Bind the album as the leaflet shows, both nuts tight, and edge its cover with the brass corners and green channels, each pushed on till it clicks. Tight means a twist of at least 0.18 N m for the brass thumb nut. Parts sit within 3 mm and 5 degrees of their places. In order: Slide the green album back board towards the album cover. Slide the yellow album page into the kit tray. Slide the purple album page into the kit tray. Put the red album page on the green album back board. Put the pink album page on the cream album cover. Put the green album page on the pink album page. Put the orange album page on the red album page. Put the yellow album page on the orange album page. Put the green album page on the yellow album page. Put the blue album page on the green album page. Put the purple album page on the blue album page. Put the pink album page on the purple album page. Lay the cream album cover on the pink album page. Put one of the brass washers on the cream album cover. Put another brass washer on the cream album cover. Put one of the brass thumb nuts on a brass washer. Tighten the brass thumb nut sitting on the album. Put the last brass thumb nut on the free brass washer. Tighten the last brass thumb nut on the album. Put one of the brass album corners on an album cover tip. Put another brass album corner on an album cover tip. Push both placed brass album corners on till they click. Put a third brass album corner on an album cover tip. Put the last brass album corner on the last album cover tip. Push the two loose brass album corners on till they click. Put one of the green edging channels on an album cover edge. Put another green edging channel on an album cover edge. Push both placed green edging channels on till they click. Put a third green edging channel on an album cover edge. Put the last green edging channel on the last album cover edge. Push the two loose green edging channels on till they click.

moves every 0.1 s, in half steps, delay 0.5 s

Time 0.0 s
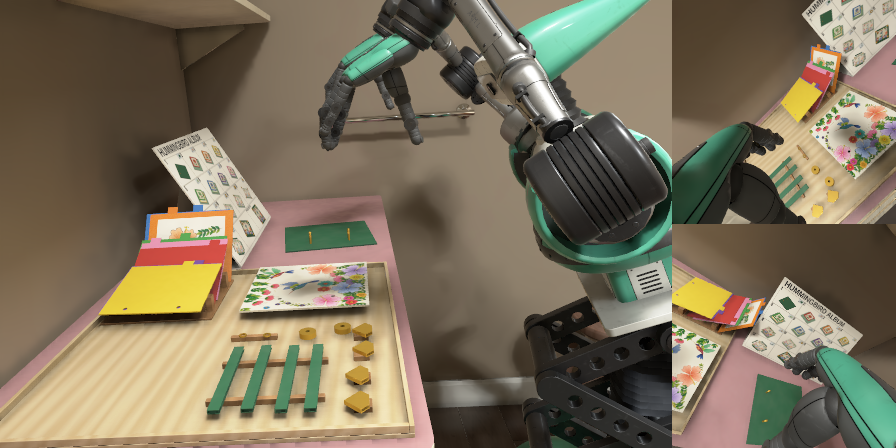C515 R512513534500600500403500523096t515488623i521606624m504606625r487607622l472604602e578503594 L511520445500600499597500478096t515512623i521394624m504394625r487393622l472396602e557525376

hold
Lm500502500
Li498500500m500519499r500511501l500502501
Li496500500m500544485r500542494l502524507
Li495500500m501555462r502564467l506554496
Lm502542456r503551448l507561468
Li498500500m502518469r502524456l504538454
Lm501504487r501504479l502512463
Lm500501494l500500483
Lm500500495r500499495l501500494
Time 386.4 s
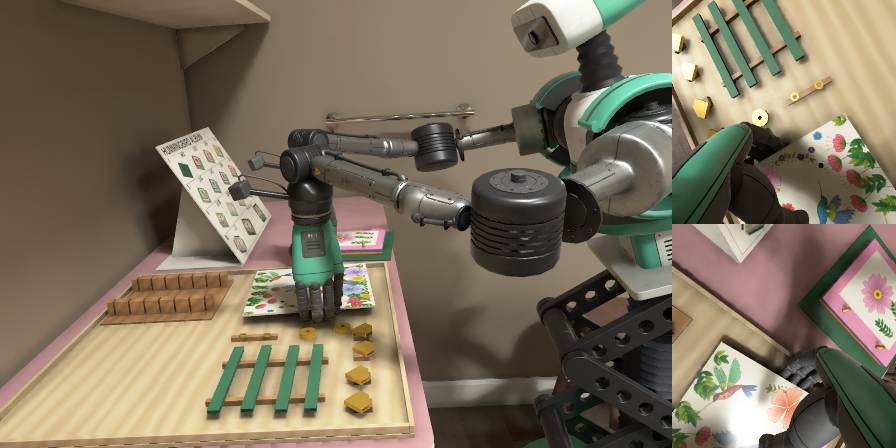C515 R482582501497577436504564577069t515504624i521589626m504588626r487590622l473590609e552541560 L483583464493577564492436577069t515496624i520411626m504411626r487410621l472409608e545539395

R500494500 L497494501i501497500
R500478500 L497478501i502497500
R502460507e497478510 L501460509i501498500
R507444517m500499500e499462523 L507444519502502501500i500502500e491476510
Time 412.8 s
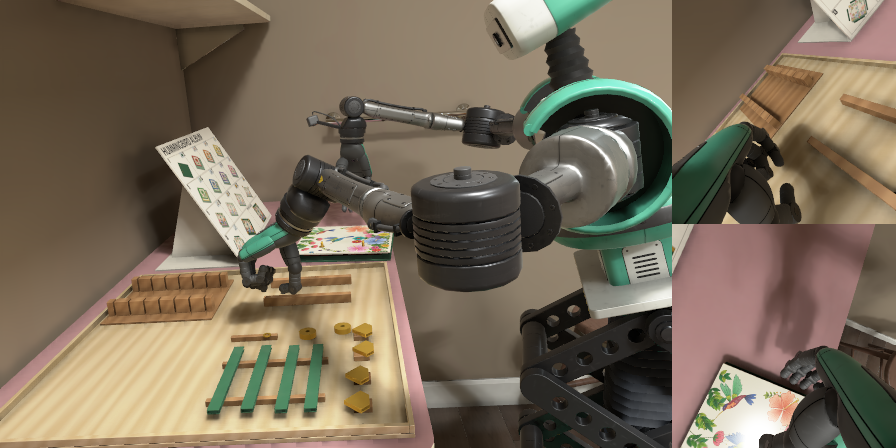C515 R499571583476577441523564573070t515504624i521589625m504589625r487590622l473590609e589536598 L469583459499600501593501464011t517472606i518434608m506457574r490460566l479461560e529533371

hold
hold
L512510521
L522520536
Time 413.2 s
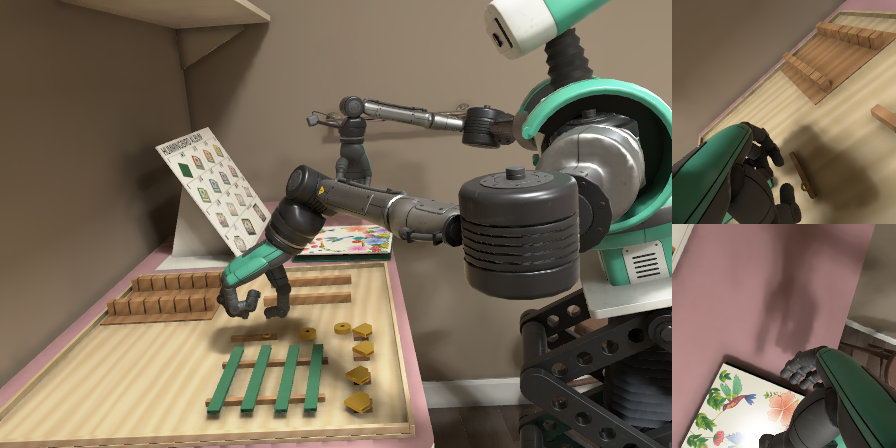C515 R499571583476577441523564573070t515504624i521589625m504589625r487590622l473590609e589536598 L465584438500600501600500492011t517472606i518434608m506457574r490460566l479461560e538532363

L520528531
L511526518e489500507
L504524508
L499516502
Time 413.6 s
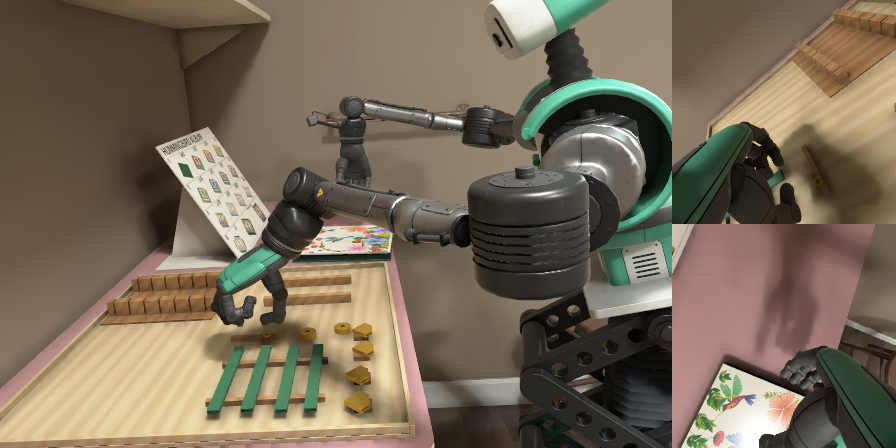C515 R499571583476577441523564573070t515504624i521589625m504589625r487590622l473590609e589536598 L464585436500600500600500496011t517472606i518434608m506457574r490460566l479461560e538532363

hold
hold
L502500501
hold
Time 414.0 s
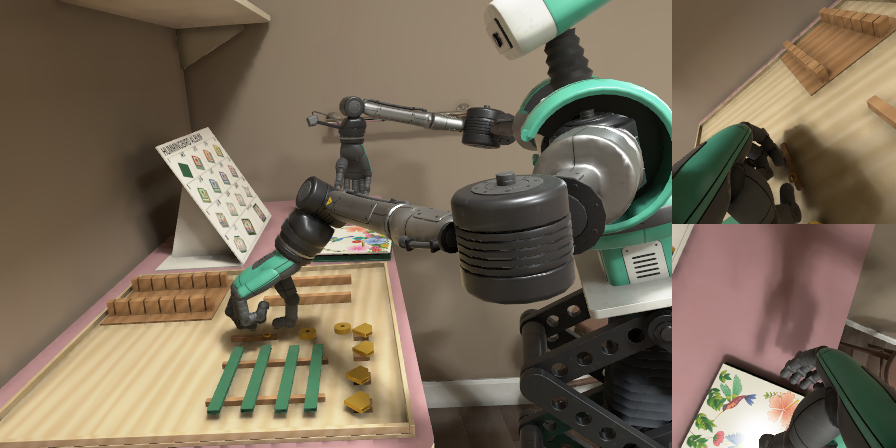C515 R499571583476577441523564573070t515504624i521589625m504589625r487590622l473590609e589537598 L468590442500600500600500495011t517472606i518434608m506457574r490460566l479461560e535533365

hold
hold
hold
L501502498
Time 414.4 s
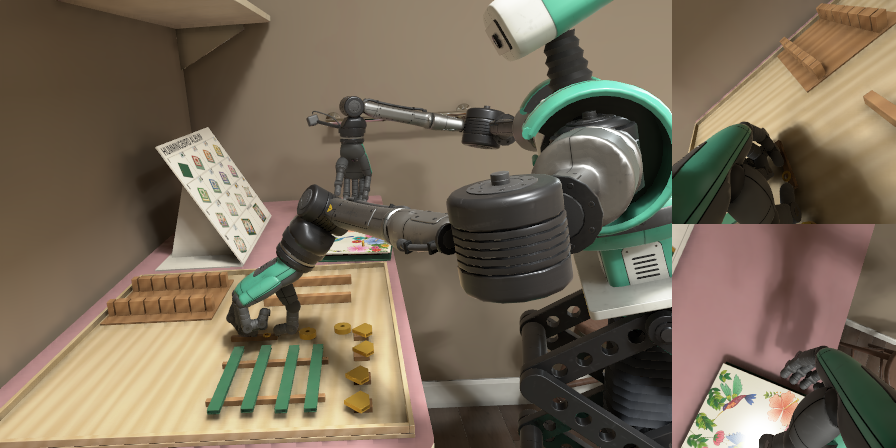C515 R499571583476577441523564573070t515504624i521589625m504589625r487590622l473590609e589537598 L468592442500600500600500495011t517472606i518434608m506457574r490460566l479461560e535534365

hold
hold
hold
L500500500i499500500
L499500502
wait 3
Lt500495500i500504500
hold
L502500501i500504500
Li500504500
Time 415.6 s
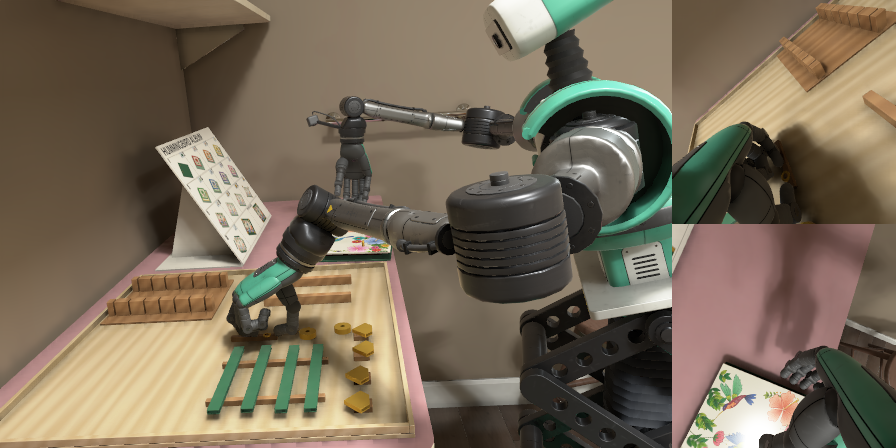C515 R499571583476577441523564573070t515504624i521589625m504589625r487590622l473590609e589537598 L468592442500600500600500495011t517472606i517435607m506457574r490460566l479461560e535534365

Lt500499500i500504500
Lt500499500i500504500
Lt500498500i500504500
Lt500497500i500504500
Lt500497500i500504500
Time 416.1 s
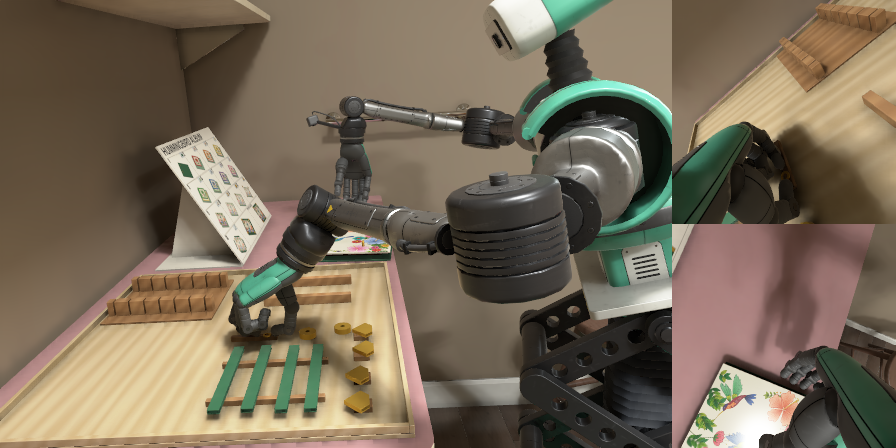C515 R499571583476577441523564573070t515504624i521589625m504589625r487590622l473590609e589537598 L468592442500600500600500495004t517467606i518439607m506457574r490460566l479461560e535534365

L500502500t500500499i500501499
Lt501498498i501503498m500500498r500500498l500500498
Lm500500497r500500497l501500497
Lt501496498i501504499m500500497
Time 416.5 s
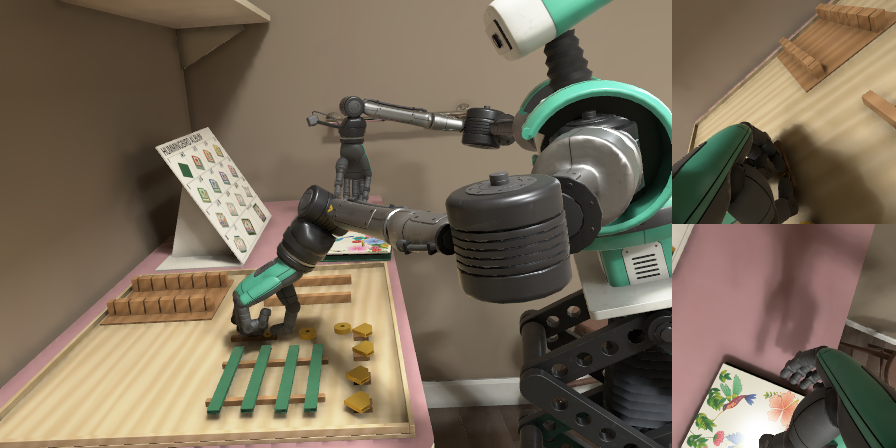C515 R499571583476577441523564573070t515504624i521589625m504589625r487590622l473590609e589537598 L468592442500600500600500495000t517465607i518443608m506457574r490460566l479461560e535534365

Lm500500497r500500497l501499497
Lt500496498m500500497r500500497
Lm500500497l500500498
Lm500500497r500500497l500500498
